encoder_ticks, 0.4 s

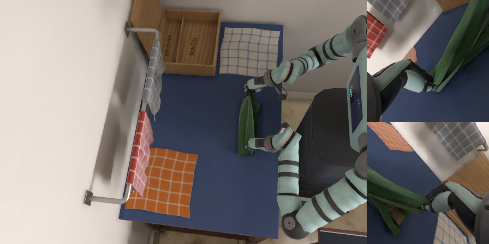R joints 21 19 -30 132 36 -120 80, 426 -122 92, 14 0 -99, 99 0 14, 0, tips 13 37 104, 17 48 106, 3 37 104. L joints 49 44 -71 129 46 -112 124, 401 97 35, 8 -1 -100, -100 0 -8, 0, tips 13 -30 105, 19 -41 105, 4 -40 105. Torso joints 235. Base. Camera 506 538 1364, 13 -37 -92, -99 -12 -9
2282,2266,1710,3551,2453,687,2953,0,13,37,104,17,48,106,3,37,104,2601,2546,1242,3510,2568,778,3463,0,13,-30,105,19,-41,105,4,-40,105,235,0,0,2048

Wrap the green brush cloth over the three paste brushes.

2283,2265,1711,3550,2454,687,2952,0,15,54,97,17,36,101,4,34,102,2602,2546,1242,3510,2568,779,3463,20,13,-20,104,18,-58,105,3,-58,106,235,0,0,2048
